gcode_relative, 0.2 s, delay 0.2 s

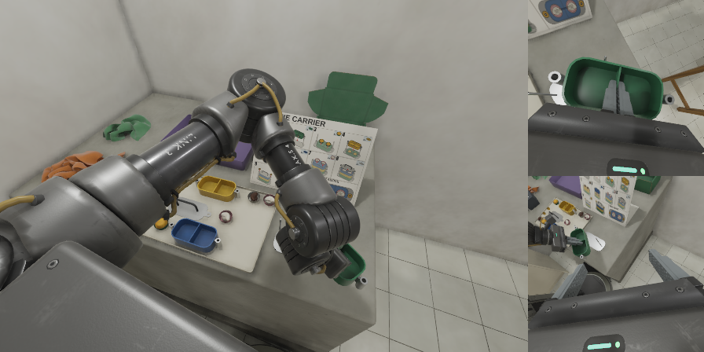R 433 -314 426, 45 55 -71, 77 -63 0, 110. L 420 -16 181, 52 -32 -79, -52 -85 0, 2. Base. Camera 123 33 709, 62 29 -73, 43 -90 0

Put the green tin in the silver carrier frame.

T2 G91 G1 X13.4 Y14.6 Z-0.9 A-0.1 B0.0 C7.4 S0.0
